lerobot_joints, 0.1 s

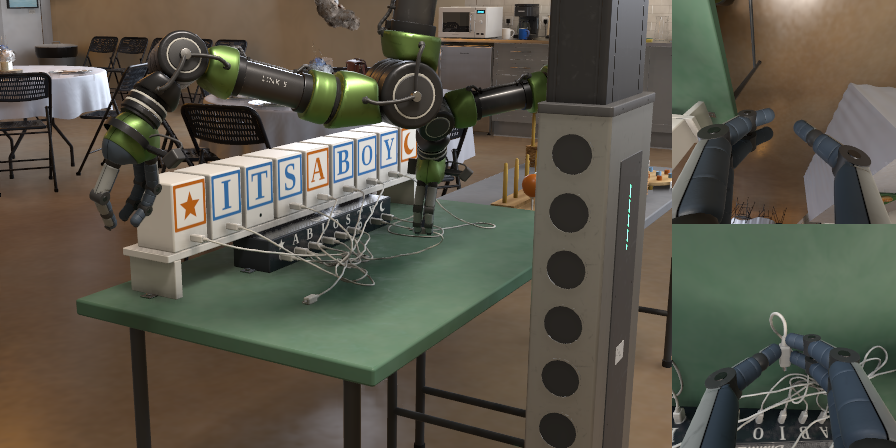R joints -42 -26 106 -32 -91 -62, 258 -126 873, 4 12 -99, -32 94 11, 5, tips 0 -11 144, 12 10 146, -12 12 147. L joints 51 1 105 -16 -67 -134, 380 589 1023, 26 0 -97, 0 100 -1, 21, tips 0 19 146, 12 -19 146, -12 -19 146. Torso joints 813. Base. Camera -579 1534 1328, 52 -82 -24, -85 -53 -1
{"right_j1.pos": -42.2, "right_j2.pos": -26.2, "right_j3.pos": 105.6, "right_j4.pos": -32.2, "right_j5.pos": -91.0, "right_j6.pos": -61.8, "right_grip.pos": 4, "right_thumb_x.pos": 0.0, "right_thumb_y.pos": -11.2, "right_thumb_z.pos": 144.4, "right_index_x.pos": 11.5, "right_index_y.pos": 10.2, "right_index_z.pos": 146.0, "right_middle_x.pos": -11.5, "right_middle_y.pos": 12.4, "right_middle_z.pos": 147.2, "left_j1.pos": 51.1, "left_j2.pos": 0.9, "left_j3.pos": 105.2, "left_j4.pos": -15.5, "left_j5.pos": -66.9, "left_j6.pos": -134.4, "left_grip.pos": 17, "left_thumb_x.pos": 0.0, "left_thumb_y.pos": 19.5, "left_thumb_z.pos": 145.5, "left_index_x.pos": 11.5, "left_index_y.pos": -18.7, "left_index_z.pos": 146.4, "left_middle_x.pos": -11.5, "left_middle_y.pos": -19.0, "left_middle_z.pos": 146.3, "t1.pos": 812.7, "forward.pos": 0.0, "left.pos": 0.0, "turn_left.pos": 0.0}

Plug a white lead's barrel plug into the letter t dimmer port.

{"right_j1.pos": -22.3, "right_j2.pos": -27.2, "right_j3.pos": 104.9, "right_j4.pos": -33.6, "right_j5.pos": -83.2, "right_j6.pos": -70.8, "right_grip.pos": 0, "right_thumb_x.pos": 0.0, "right_thumb_y.pos": 2.7, "right_thumb_z.pos": 137.9, "right_index_x.pos": 11.5, "right_index_y.pos": 0.2, "right_index_z.pos": 141.3, "right_middle_x.pos": -11.5, "right_middle_y.pos": -1.6, "right_middle_z.pos": 141.2, "left_j1.pos": 51.1, "left_j2.pos": 0.9, "left_j3.pos": 105.2, "left_j4.pos": -15.6, "left_j5.pos": -66.8, "left_j6.pos": -134.3, "left_grip.pos": 17, "left_thumb_x.pos": 0.0, "left_thumb_y.pos": 20.1, "left_thumb_z.pos": 145.6, "left_index_x.pos": 11.5, "left_index_y.pos": -19.4, "left_index_z.pos": 146.8, "left_middle_x.pos": -11.5, "left_middle_y.pos": -19.1, "left_middle_z.pos": 146.8, "t1.pos": 812.7, "forward.pos": -0.1, "left.pos": 0.0, "turn_left.pos": 0.0}
